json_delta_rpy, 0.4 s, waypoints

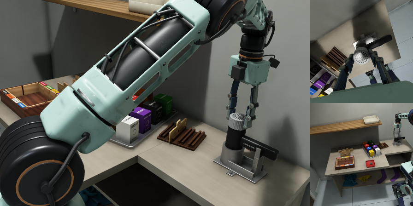R 642 -83 166, 1 0 -100, -37 -93 0, 55. Base. Camera -168 -334 556, 75 52 -41, 59 -81 5

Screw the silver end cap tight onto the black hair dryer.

{"arm": {"position": {"x": -0.8, "y": 0.4, "z": -0.4}, "rotation": {"roll": 0.0, "pitch": 0.0, "yaw": -37.1}, "grip": 0.38}, "base": {"forward": -0.4, "left": 0.2, "turn_left": 0.0}}
